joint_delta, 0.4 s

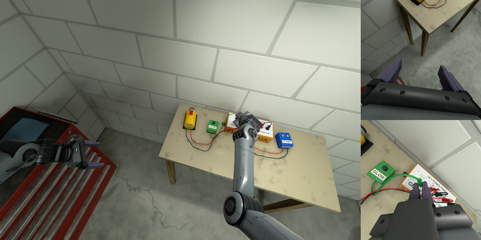R joints 28 -9 38 73 18 -47 -80, 646 -470 168, 61 -27 -74, 20 -86 48, 11. L joints 79 50 -103 73 -43 24 -143, 588 277 230, 16 -54 -82, -98 -16 -9, 94. Torso joints 759. Base. Camera 229 -18 920, 54 -14 -83, -25 -97 0

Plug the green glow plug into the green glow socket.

R619508642377525549671489 L500499500499500501500500 B500500500
